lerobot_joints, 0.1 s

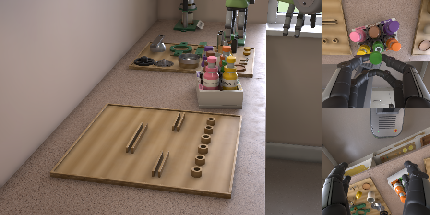R joints -9 -54 90 83 105 165 23, 356 -157 219, 0 0 -100, 0 100 0, 126, tips 18 -74 147, 18 74 147, -18 74 147, -18 -74 147. L joints -24 -5 76 40 122 144 -104, 497 16 208, 0 1 -100, 33 -94 -1, 20, tips 19 17 145, 18 -20 146, -18 -5 140, -18 4 140. Torso joints 787. Base. Camera -124 1316 591, 52 -75 -40, -82 -57 0
{"right_j1.pos": -8.6, "right_j2.pos": -53.8, "right_j3.pos": 89.5, "right_j4.pos": 82.6, "right_j5.pos": 104.8, "right_j6.pos": 164.9, "right_j7.pos": 23.4, "right_grip.pos": 100, "right_thumb_x.pos": 18.4, "right_thumb_y.pos": -73.8, "right_thumb_z.pos": 146.7, "right_index_x.pos": 18.4, "right_index_y.pos": 73.6, "right_index_z.pos": 146.7, "right_middle_x.pos": -18.4, "right_middle_y.pos": 73.6, "right_middle_z.pos": 146.7, "right_ring_x.pos": -18.4, "right_ring_y.pos": -73.6, "right_ring_z.pos": 146.7, "left_j1.pos": -23.6, "left_j2.pos": -5.2, "left_j3.pos": 76.4, "left_j4.pos": 39.6, "left_j5.pos": 122.5, "left_j6.pos": 144.4, "left_j7.pos": -104.4, "left_grip.pos": 16, "left_thumb_x.pos": 19.1, "left_thumb_y.pos": 16.6, "left_thumb_z.pos": 144.9, "left_index_x.pos": 18.4, "left_index_y.pos": -19.7, "left_index_z.pos": 145.7, "left_middle_x.pos": -18.4, "left_middle_y.pos": -4.6, "left_middle_z.pos": 139.7, "left_ring_x.pos": -18.4, "left_ring_y.pos": 4.1, "left_ring_z.pos": 139.8, "t1.pos": 786.8, "forward.pos": 0.0, "left.pos": 0.0, "turn_left.pos": 0.0}

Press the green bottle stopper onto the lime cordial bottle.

{"right_j1.pos": -8.6, "right_j2.pos": -53.9, "right_j3.pos": 89.6, "right_j4.pos": 82.7, "right_j5.pos": 104.8, "right_j6.pos": 164.9, "right_j7.pos": 23.4, "right_grip.pos": 100, "right_thumb_x.pos": 18.4, "right_thumb_y.pos": -73.8, "right_thumb_z.pos": 146.7, "right_index_x.pos": 18.4, "right_index_y.pos": 73.6, "right_index_z.pos": 146.7, "right_middle_x.pos": -18.4, "right_middle_y.pos": 73.6, "right_middle_z.pos": 146.7, "right_ring_x.pos": -18.4, "right_ring_y.pos": -73.6, "right_ring_z.pos": 146.7, "left_j1.pos": -24.1, "left_j2.pos": -3.9, "left_j3.pos": 71.0, "left_j4.pos": 42.1, "left_j5.pos": 125.8, "left_j6.pos": 140.3, "left_j7.pos": -100.8, "left_grip.pos": 4, "left_thumb_x.pos": 18.1, "left_thumb_y.pos": -25.4, "left_thumb_z.pos": 114.9, "left_index_x.pos": 18.4, "left_index_y.pos": 38.3, "left_index_z.pos": 93.8, "left_middle_x.pos": -18.4, "left_middle_y.pos": 36.3, "left_middle_z.pos": 102.6, "left_ring_x.pos": -18.4, "left_ring_y.pos": -36.8, "left_ring_z.pos": 102.5, "t1.pos": 786.8, "forward.pos": 0.0, "left.pos": 0.1, "turn_left.pos": 0.0}
